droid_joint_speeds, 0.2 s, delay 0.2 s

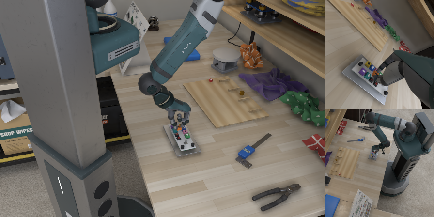R joints 39 85 133 -76 -5, 273 -154 64, -3 -4 -100, 82 -57 0, 3, tips 15 35 124, 16 60 125, 7 44 64. Torso joints 860. Base. Camera -430 -616 761, 64 49 -59, 62 -79 2

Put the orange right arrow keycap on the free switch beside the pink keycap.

[0.02, 0.02, -0.01, -0.02, 0.01, 1.00, 0.000, 0.000, 0.000, 0.000, 0.000, 0.000, 0.000, 0.000, 0.000, 0.000, 0.000, 0.000, 0.00]
